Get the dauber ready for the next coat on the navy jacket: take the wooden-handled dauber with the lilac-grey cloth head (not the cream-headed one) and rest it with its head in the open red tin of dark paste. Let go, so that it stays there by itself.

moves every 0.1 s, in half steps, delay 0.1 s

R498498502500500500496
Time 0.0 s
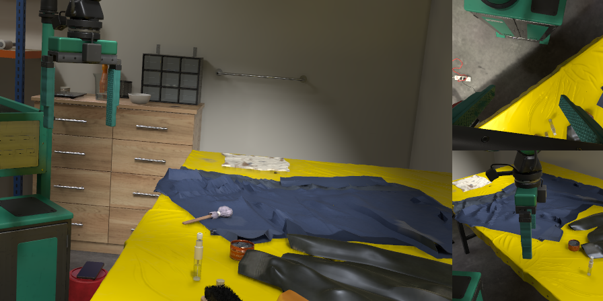C510 R432548553500600500575500566128e337449593

R505500509500504500500
R513506522500510500490
R525512537500518500500
R535514546500526500482
R542518557500532500500
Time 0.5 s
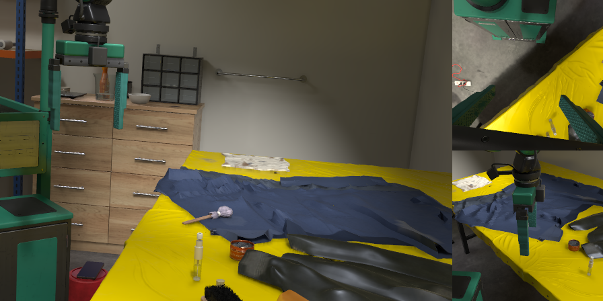C510 R437550559500600500583500555110e341448592

R545522564500534498492
R550524568500536498500
R550526568500536500492
R550524566502536500500
R550524566502536498491
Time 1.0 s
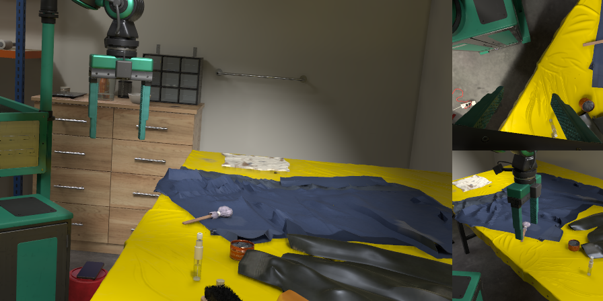C510 R450557576499600500597501525094e353448590

R550526566500536498500
R550528568500536500492
R552528568502538500500
R550528566502538498492
R550530568500536498500
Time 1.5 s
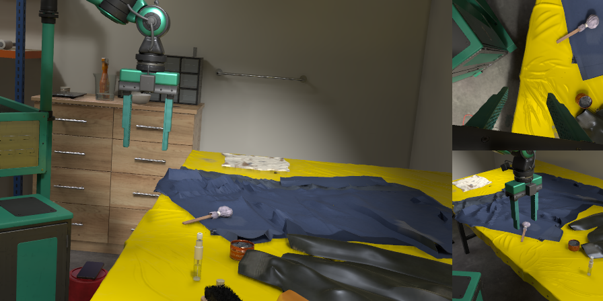C510 R462563592499600500600501495069e365449591

R550530566500536498492
R550532566500536498500
R548532566500538498497
R548534566502536498500
R547534564502536498500
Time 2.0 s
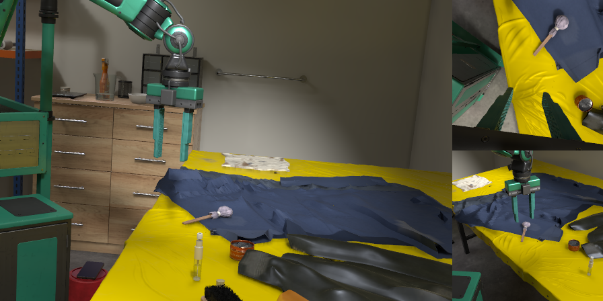C510 R475572609500600499592500462058e383453593

R549538564500538500500
R547540564500536500500
R544544558500536498500e579538517
R542544559500536498500e575540518
R540544553500534498500e571542514
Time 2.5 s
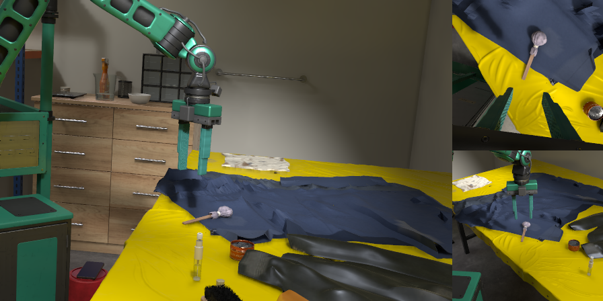C510 R489584626499600499572500431058e404462599

R534542544500528498500
R523532533502518498500
R515526524
R510516515500502498500
hold
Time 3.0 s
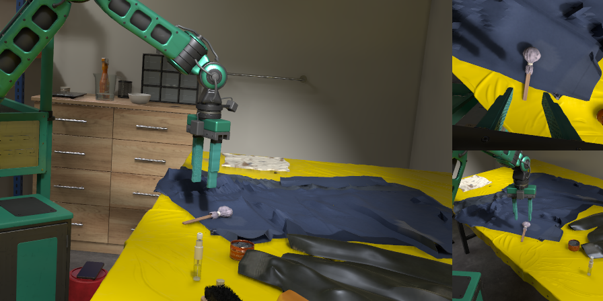C510 R496593634500600500561500421058e413468602

R500500502500500500500
hold
R498498502500500500495
R498508502
R498526502500500500488
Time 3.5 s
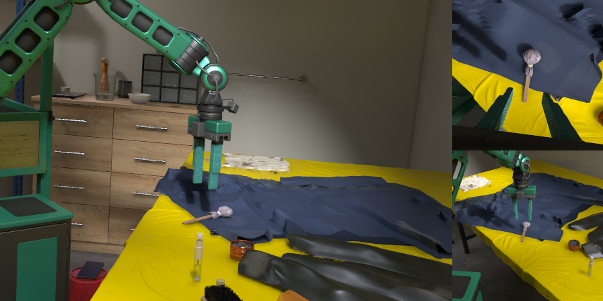C510 R496594634500600500561500421058e414469603

R498544502
R499554504500500500494
R501560504
R501562504
R498556502
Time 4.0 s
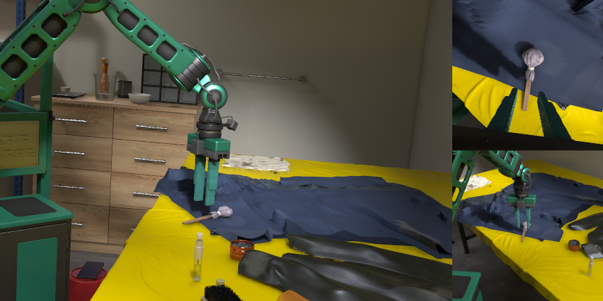C510 R496608635500600500561500421040e421474603

R498542502
R500530502
R500518502
R498508502
R498502502
